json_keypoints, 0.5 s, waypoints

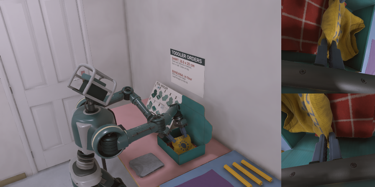R 620 -83 88, 14 -39 -91, -1 92 -39, 7. L 522 -89 84, 51 -40 -76, 3 -87 48, 6. Base. Camera -196 -1232 1055, 37 84 -41, 90 -43 -8
{"right": {"points": [604.2, -36.8, 197.6, 620.7, -95.2, 93.3, 620.3, -70.7, 82.9]}, "left": {"points": [459.8, -41.3, 174.7, 522.0, -100.8, 90.0, 521.2, -77.9, 77.4]}, "base": [0.0, 0.0, 0.000]}

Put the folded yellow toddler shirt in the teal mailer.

{"right": {"points": [604.1, -25.2, 198.0, 620.8, -79.2, 91.3, 620.4, -53.9, 81.9]}, "left": {"points": [459.6, -28.1, 175.1, 521.3, -84.4, 87.9, 520.3, -60.8, 76.0]}, "base": [-0.1, 0.2, 0.000]}
